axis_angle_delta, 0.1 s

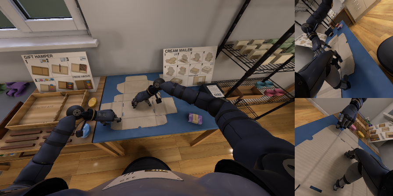R 515 -4 15, 1 2 -100, -3 100 2, 96, tips 15 -13 123, 21 106 124, 4 106 125, -13 107 122, -28 104 102. L 400 183 14, 7 -16 -98, -10 98 -17, 29, tips 16 -16 107, 16 -78 108, 6 -44 74, -10 -40 66, -22 -39 60. Base. Head -5 52. Camera 123 -7 609, 61 -5 -79, -9 -100 0

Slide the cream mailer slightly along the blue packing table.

right position: 0.0 -0.1 -0.7; rotation: -0.94 0.34 -0.04 1.2; thumb: 0.0 0.1 0.0; middle: 0.0 0.0 0.1; ring: 0.0 0.0 0.0; little: 0.0 0.0 0.0
left position: 0.2 0.0 0.0; rotation: -0.26 0.96 0.04 0.1; gripper: 2.9; thumb: 0.0 0.1 0.0; index: 0.0 0.0 0.0; middle: 0.0 0.0 0.0; ring: 0.0 0.0 0.0; little: 0.0 0.0 0.0
base: 0.0 0.0 0.0
